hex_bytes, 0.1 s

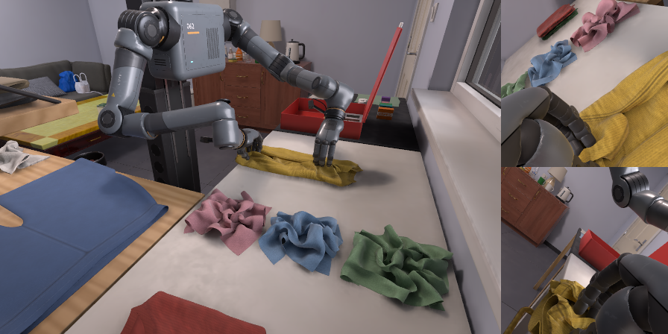R -6 406 871, 18 90 38, 39 -43 81, 16, tips 17 30 124, 25 62 124, 6 62 124, -14 62 121. L 229 400 802, -2 100 0, 40 1 92, 16, tips 17 -30 124, 25 -62 124, 6 -63 124, -14 -61 121. Base. Camera 1199, 0 47 88, 100 0 0

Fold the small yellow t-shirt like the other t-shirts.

80B83F8128378017FEC698017EB80580180C80180080C8028008008007FC8157E5800800800C5F800800800800800800800800800800800800800800800
